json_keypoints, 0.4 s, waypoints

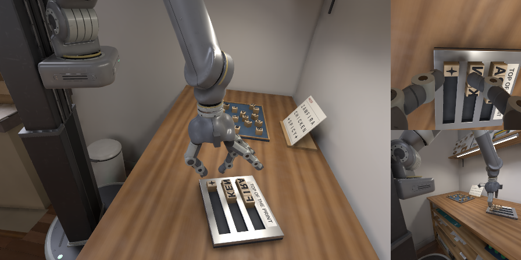R 437 -385 85, 13 -1 -99, 99 -4 13, 30, tips 0 -28 176, 30 121 160, 0 26 178, -30 120 161. Base. Camera 282 -809 484, 19 83 -53, 98 -20 5
{"arm": {"points": [421.8, -384.2, 203.6, 412.1, -384.3, 81.5, 461.5, -386.3, 87.7], "thumb": [0.0, -27.5, 176.2], "index": [30.3, 120.9, 160.3], "middle": [0.0, 25.6, 178.1], "ring": [-30.3, 119.7, 160.9]}, "base": [0.0, 0.0, 0.000]}

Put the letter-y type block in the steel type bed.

{"arm": {"points": [494.7, -252.9, 208.8, 481.8, -251.3, 86.9, 531.4, -257.0, 91.9], "thumb": [0.0, -28.1, 176.1], "index": [30.3, 123.7, 157.2], "middle": [0.0, 26.1, 177.8], "ring": [-30.3, 124.7, 156.9]}, "base": [0.1, 0.0, 0.000]}
